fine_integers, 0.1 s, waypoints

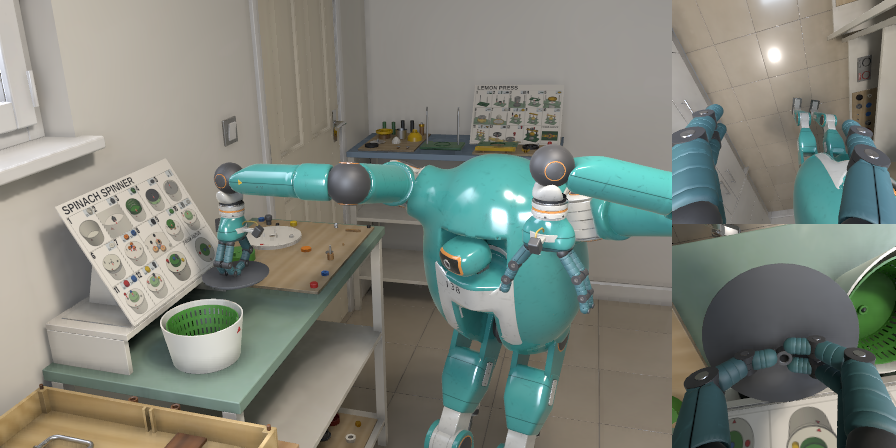R 439 -470 134, 5 -1 -100, 98 18 5, 7, tips 0 -15 129, 12 8 130, -12 10 131. L 390 260 235, 0 0 -100, 0 -100 0, 126, tips 0 75 145, 12 -74 147, -12 -74 147. Base. Camera 1492 643 775, -75 -57 -33, -59 80 -5
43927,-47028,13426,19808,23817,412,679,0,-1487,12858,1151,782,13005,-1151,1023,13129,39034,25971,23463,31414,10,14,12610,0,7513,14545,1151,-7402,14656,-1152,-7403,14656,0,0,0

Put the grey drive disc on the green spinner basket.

53473,-44811,13609,19945,23678,548,0,0,-745,12503,1152,191,12659,-1151,126,12621,39036,25972,23413,31412,8,-1,12610,0,7513,14545,1151,-7402,14656,-1152,-7403,14656,16,3,-1
